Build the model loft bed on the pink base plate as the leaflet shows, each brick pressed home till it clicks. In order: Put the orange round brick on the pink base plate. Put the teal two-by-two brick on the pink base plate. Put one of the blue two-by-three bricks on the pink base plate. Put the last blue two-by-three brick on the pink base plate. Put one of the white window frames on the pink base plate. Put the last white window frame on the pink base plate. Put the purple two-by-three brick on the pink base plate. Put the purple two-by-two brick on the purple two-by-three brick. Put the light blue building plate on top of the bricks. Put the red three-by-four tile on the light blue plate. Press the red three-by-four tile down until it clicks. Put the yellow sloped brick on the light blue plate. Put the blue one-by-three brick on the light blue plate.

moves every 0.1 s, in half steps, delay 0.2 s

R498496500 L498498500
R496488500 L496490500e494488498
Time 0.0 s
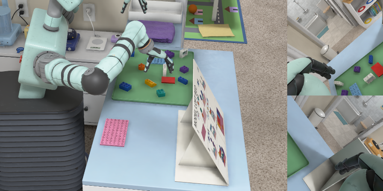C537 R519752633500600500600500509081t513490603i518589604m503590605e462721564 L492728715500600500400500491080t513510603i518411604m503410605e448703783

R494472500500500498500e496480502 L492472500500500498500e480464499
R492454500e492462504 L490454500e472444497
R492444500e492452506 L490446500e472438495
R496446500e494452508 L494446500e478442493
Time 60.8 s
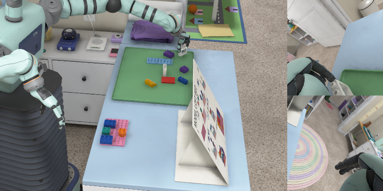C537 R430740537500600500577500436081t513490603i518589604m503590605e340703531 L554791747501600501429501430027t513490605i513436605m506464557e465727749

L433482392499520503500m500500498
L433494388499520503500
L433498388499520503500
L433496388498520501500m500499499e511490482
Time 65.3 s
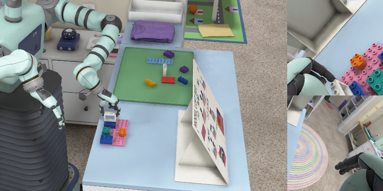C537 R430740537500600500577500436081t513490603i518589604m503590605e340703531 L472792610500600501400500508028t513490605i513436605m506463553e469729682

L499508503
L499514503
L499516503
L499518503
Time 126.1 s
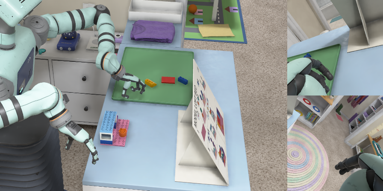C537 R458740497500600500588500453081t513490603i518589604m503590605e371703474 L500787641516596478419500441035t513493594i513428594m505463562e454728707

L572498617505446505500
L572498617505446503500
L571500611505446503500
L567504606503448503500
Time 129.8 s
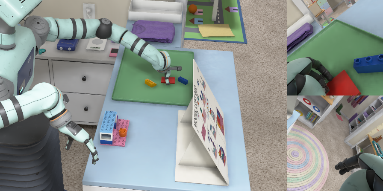C537 R459740497500600500588500453081t513490603i518589604m503590605e371703474 L535807695518598499494500400027t513488591i513433591m505463561e459740696

L498496500t501487497m500500497
L495486497500502500500e502486502
L489468488500506500500m500500497
L475442465500516498500
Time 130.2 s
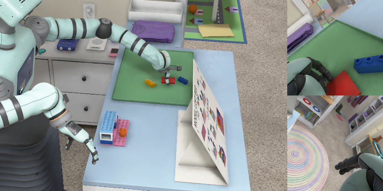C537 R459740497500600500588500453081t513490603i518589604m503590605e371703474 L535807695517598499494500400026t513487591i513433591m505463558e459740696

L460422439499528496500
L441418413497542497500m500500498
L429426395497550497500
L425450388497552497500
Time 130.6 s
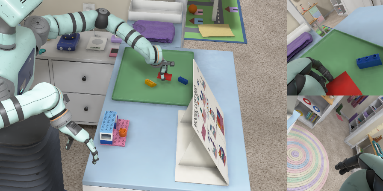C537 R459740498500600500588500453081t513490603i518589604m503590605e371703474 L529794684520598496478500403026t514487591i513433592m505463555e456732703

L425474386497554497500m500499498
L426490384495554497500
L426496384495554497500
L424496384493556497500
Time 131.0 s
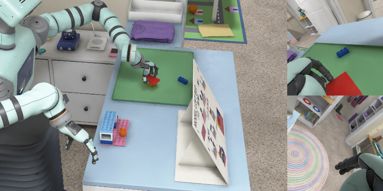C537 R459740497500600500588500453081t513490603i518589604m503590605e371703474 L510785656519597485437501422026t514487591i513433592m505462553e453726709

L424496384493556497500e519512475
L424498384494554499500e525514466
L424498384494554499500e527520457
L427496387494554499500
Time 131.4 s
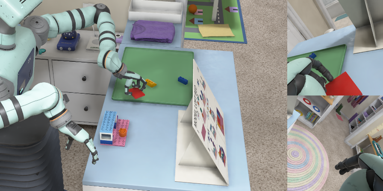C537 R458740498500600500588500453081t513490603i518589604m503590605e371703474 L496785634514596476413501450026t514487591i513433592m505462552e455728706

L430498393492552500500
L439498405492546500500
L447498420494538499500
L459496438496530499500
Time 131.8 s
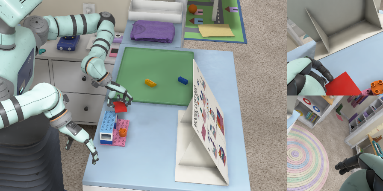C537 R459740497500600500588500453081t513490603i518589604m503590605e371703474 L480785610504595469401500486026t514487591i513433592m505462552e461732695

L469496456496522501500
L480500474496514501500
L489504488498508500500
L495502495
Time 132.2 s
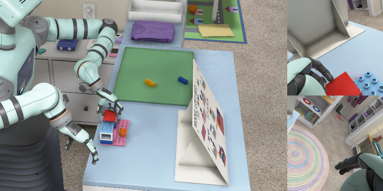C537 R459740497500600500588500453081t513490603i518589604m503590605e371703474 L472785597498594466400500507026t514487591i513433592m505462552e464736687

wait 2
L498498502
Lt499488496
L497504503500502500500
L496510501502504500500
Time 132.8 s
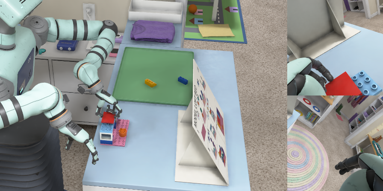C537 R459740497500600500588500453081t513490603i518589604m503590605e371703474 L471786596497594466400500509026t514487591i513433592m505462552e464737686

L496508501
L498504500
L498504502e502498498
L498504502
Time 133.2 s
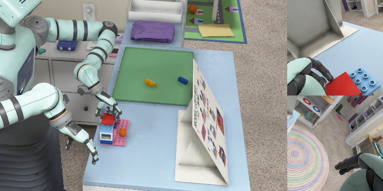C537 R459740497500600500588500453081t513490603i518589604m503590605e371703474 L471788596496594467401500511026t513486591i513433592m505462552e464739686

L498506502
L498508502
hold
hold
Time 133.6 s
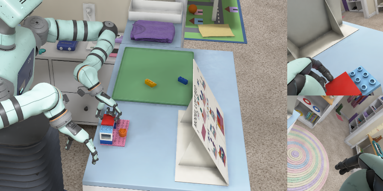C537 R458740497500600500588500453081t513490603i518589604m503590605e371703474 L471789596497594467401500511026t513486591i513432592m505462552e464739686

L498506500500500500500t499491498i501511497
L498504500t499497499i500504499
L498502500t500501500i500499500
L498500502t499501500
L498498502t498502501i500498501
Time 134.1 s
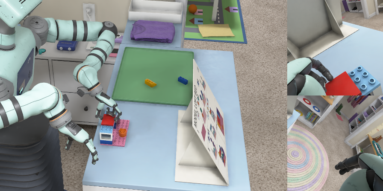C537 R459740497500600500588500453081t513490603i518589604m503590605e372703474 L471789596497594467401500511026t513486590i513432591m505462552e464739686

Lt500503501i500497502
L498496500t501505503i500495504
L498494502t501504503
L498486502i500499501m500501503
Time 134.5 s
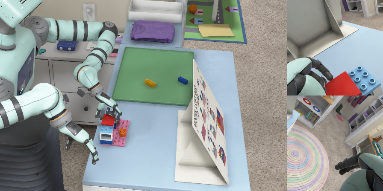C537 R459740497500600500588500453081t513490603i518589604m503590605e371703474 L471789596497594467401500511030t513489591i513430593m505462552e464739686

L498478500504500499500t499502501m500501506
L498470500512500499500m500501507
L498470498522500499500m500501506
L497480497528500498500i499500500m500500504
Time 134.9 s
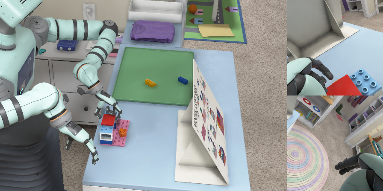C537 R459740497500600500588500453081t513490603i518589604m503590605e371703474 L471785596497596471401500511034t513493594i513428594m505463557e466735684

L497490497530500497500m500500503
L498494498528500498500
L498496498522500497500
L498498500514500499500
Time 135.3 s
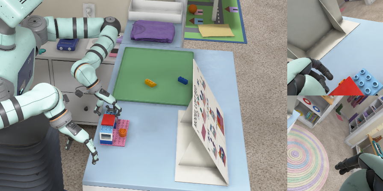C537 R459740497500600500588500453081t513490603i518589604m503590605e371703474 L471783596499599490401500511035t513493594i513428594m505464562e468728675

L498498502508500500500
L498496502504500499500
hold
hold
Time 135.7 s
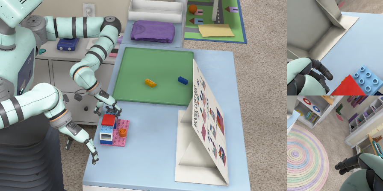C537 R459740497500600500588500453081t513490603i518589604m503590605e372703474 L471783596500600500401500511035t513493594i512428594m505464562e469724669

hold
hold
hold
L497498503
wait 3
Lt513494503i500493502m500500505
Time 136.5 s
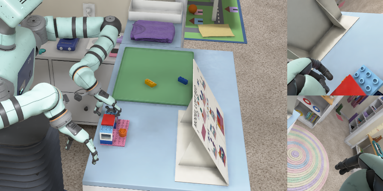C537 R459740497500600500588500453081t513490603i518589604m503590605e371703474 L471783596500600500401500511035t513493594i512428594m505464562e469724669

Lt534477501i503476501m499491526
Lt545457490i506463495m497455543
Lt536442476i509462487m498418526
Lt508439467i507475486m500416498
Lt490455473i505488491
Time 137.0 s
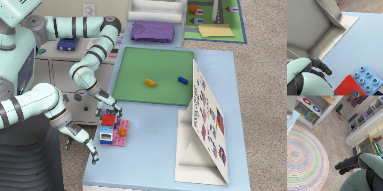C537 R459740497500600500588500453081t513490603i518589604m503590605e371703474 L471783596500600500401500511032t543476596i514406596m504456588e469724669

Lt491478484i502497497m501487492
Lt493495498i498508508m500505504
Lt495511508i493533522m499537517
Lt488524512i492560523m500573500
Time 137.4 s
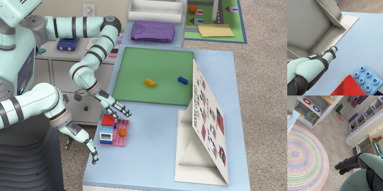C537 R459740497500600500588500453081t513490603i518589604m503590605e371703474 L471783596500600500401500511026t553417563i522381583m504375589e469724669

Lt478534508i495568513m501577470
Lt472537497i499549503m502552461
Li501527497
Lt487516497i501508498
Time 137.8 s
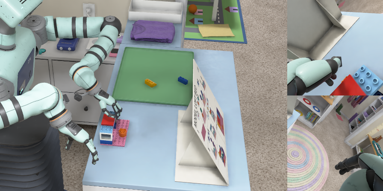C537 R459740497500600500588500453081t513490603i518589604m503590605e371703474 L471783596500600500401500511000t536441574i513443608m504456585e469724669

Lt494507498m500501494
L499498504t497502499i500503499
L502498508t498501499i500501500
L503498512t499500499
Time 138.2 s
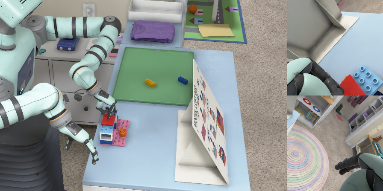C537 R459740497500600500588500453081t513490603i518589604m503590605e371703474 L471783596500600500401500511000t519462569i515459605m505463565e469724669

L502504508t499500499
L499510504
L498512502
L498514500
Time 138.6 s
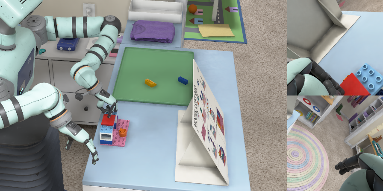C537 R459740497500600500588500453081t513490603i518589604m503590605e371703474 L471784597500600500401500511000t518463568i514459605m505463563e469724670

L496518501
L496528501
L496536501
L494538501
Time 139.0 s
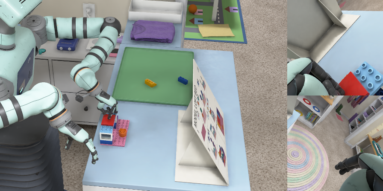C537 R458740498500600500588500453081t513490603i518589604m503590605e372703474 L472786597501600499401501511000t518463567i515461604m505464563e469726670

L492536502
L492538502
hold
R502498500 L500498500500500500500
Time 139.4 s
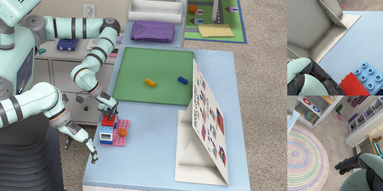C537 R458740498500600500588500453081t513490603i518589604m503590605e372703474 L472786597502600498401502510000t518463567i515463603m505464563e469727671

L500498500i499494502
Li499495502
Li499496501
hold
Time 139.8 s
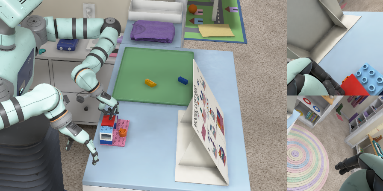C537 R459741497500600500588500453081t513490603i518589604m503590605e372704473 L473786597502600498401502510000t518463567i515462604m505464563e469727671

Li499496501
L496498501500500502500
L490496502503500503500i499497501
L488492501503502503500i499496501
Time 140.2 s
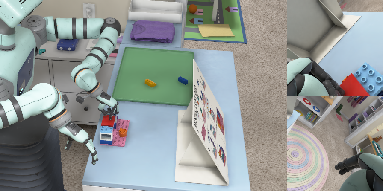C537 R458740497500600500588500453081t513490603i518589604m503590605e371703474 L473786597502600498401502510000t518463567i515461604m505464563e469727671

L492486502
L498482502i500499500
L498482502i500501500
L502486502500498500500i500499500
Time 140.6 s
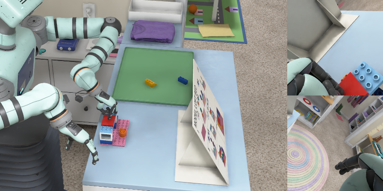C537 R459740497500600500588500453081t513490603i518589604m503590605e371703474 L471785597500600500401500511000t518463567i514459605m505464563e469725670

R498498502 L508492500i500499500
L506496501
Li500501500
Li500502500
